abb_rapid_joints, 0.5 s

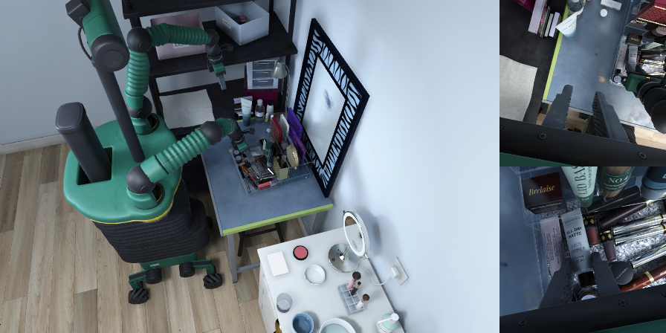R joints -21 74 34 75 -78 39 82, 536 160 2, 34 6 -94, 17 -99 0, 27. L joints 16 8 -6 107 4 58 -17, 448 341 339, 14 1 -99, 12 -99 0, 31. Torso joints 695. Base. Camera 302 -1029 1479, 12 59 -80, 98 -20 0
T_ROB_R: MoveAbsJ [-20.5,74.4,34.2,75.2,-77.8,38.6,82.0], vmax, fine, tool0;
T_ROB_R: g_MoveTo 26.6;
T_ROB_L: MoveAbsJ [15.6,8.2,-6.5,106.6,3.6,57.5,-16.8], vmax, fine, tool0;
T_ROB_L: g_MoveTo 30.7;
Set_torso [694.8];
Set_base [0.0,0.0,0.0];

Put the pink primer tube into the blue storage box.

T_ROB_R: MoveAbsJ [-11.9,69.1,49.3,73.2,-59.4,57.1,60.0], vmax, fine, tool0;
T_ROB_R: g_MoveTo 21.2;
T_ROB_L: MoveAbsJ [15.5,8.2,-6.5,106.7,3.6,57.5,-16.8], vmax, fine, tool0;
